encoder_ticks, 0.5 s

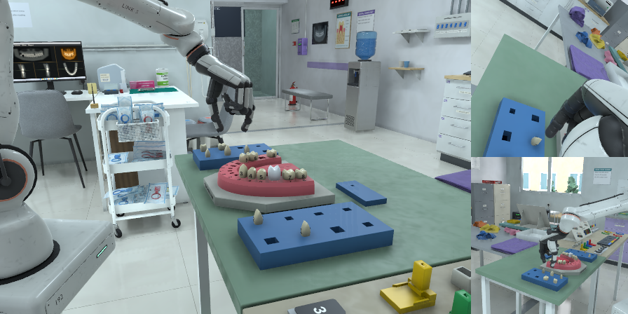R joints -57 3 105 -55 65 53, 444 410 108, 1 -3 -100, 100 5 1, 27, tips 21 33 177, 22 100 178, 9 62 105, -14 57 94, -30 55 85. Torso joints 355. Base. Camera 571 -543 301, -12 95 -28, 99 12 -2
1398,2083,3237,1418,2792,2652,27,21,33,177,22,100,178,9,62,105,-14,57,94,-30,55,85,355,0,0,2048

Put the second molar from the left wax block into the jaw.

1391,2058,3313,1538,2589,2528,27,21,32,177,21,100,178,9,62,105,-14,57,94,-30,55,85,355,0,0,2048
